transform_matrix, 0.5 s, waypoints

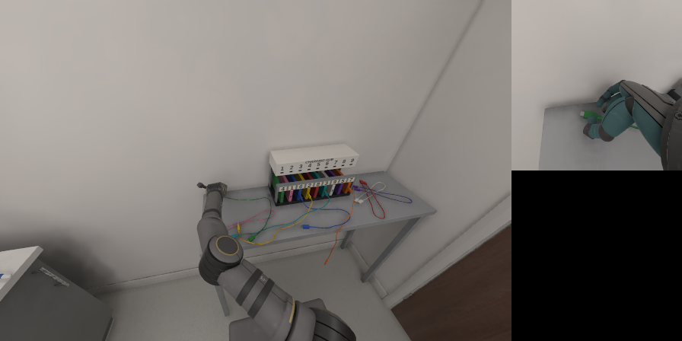R 700 202 877, 32 37 -87, 75 -66 0, 11, tips 14 23 91, 14 56 92, 5 37 62. Base. Camera 26 142 1503, 79 -17 -59, -21 -98 0
matrix: 0.572 0.754 0.324 0.700 0.655 -0.657 0.372 0.202 0.493 -0.001 -0.870 0.877; gripper: 0.011; thumb: 0.014 0.023 0.091; index: 0.014 0.056 0.092; middle: 0.005 0.037 0.062
base: 0.000 0.000 0.000

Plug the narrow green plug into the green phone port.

matrix: 0.565 0.757 0.327 0.702 0.657 -0.653 0.377 0.204 0.499 0.002 -0.867 0.857; gripper: 0.010
